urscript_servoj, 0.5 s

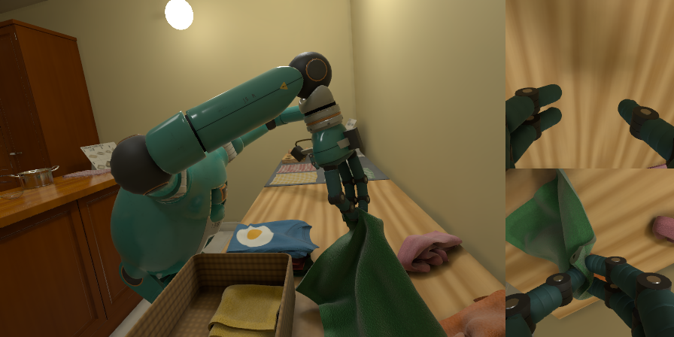R joints 117 95 -62 89 98 -96 -38, 561 -419 982, 25 0 -97, 46 88 12, 0, tips 0 -12 145, 12 4 147, -12 3 147. L joints 135 87 -90 99 -63 83 38, 530 262 925, 3 -22 -97, 100 -3 4, 50, tips 0 34 145, 12 -33 147, -12 -33 147. Torso joints 321. Base. Camera 512 -887 1156, -24 95 -18, 97 22 -12
servoj([2.0481, 1.6604, -1.0802, 1.5612, 1.7027, -1.6827, -0.6566]) # right
rq_move(255) # right
set_thumb([0.000, -0.012, 0.145]) # right
set_index([0.012, 0.004, 0.147]) # right
set_middle([-0.012, 0.003, 0.147]) # right
servoj([2.3505, 1.5191, -1.5728, 1.7225, -1.0976, 1.4537, 0.6635]) # left
rq_move(154) # left
set_thumb([0.000, 0.034, 0.145]) # left
set_index([0.012, -0.033, 0.147]) # left
set_middle([-0.012, -0.033, 0.147]) # left
set_torso([0.321])
set_base([0.000, 0.000, 0.0000])

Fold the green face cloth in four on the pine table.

servoj([2.1716, 1.6077, -0.9825, 1.5330, 1.6446, -1.7995, -0.9728]) # right
set_thumb([0.000, 0.003, 0.138]) # right
set_index([0.012, -0.008, 0.141]) # right
set_middle([-0.012, -0.010, 0.140]) # right
servoj([2.3337, 1.5650, -1.5393, 1.7388, -1.0328, 1.3991, 0.6242]) # left
set_base([0.000, 0.000, -0.0001])
